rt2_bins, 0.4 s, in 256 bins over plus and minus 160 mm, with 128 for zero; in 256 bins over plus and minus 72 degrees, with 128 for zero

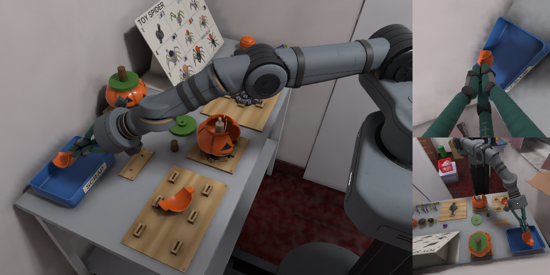R 808 205 117, 79 21 -57, -7 -90 -42, 5. Base. Camera 257 576 757, 29 -63 -72, -91 -42 0

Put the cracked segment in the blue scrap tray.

0 129 127 125 128 128 128 255 128 128 128
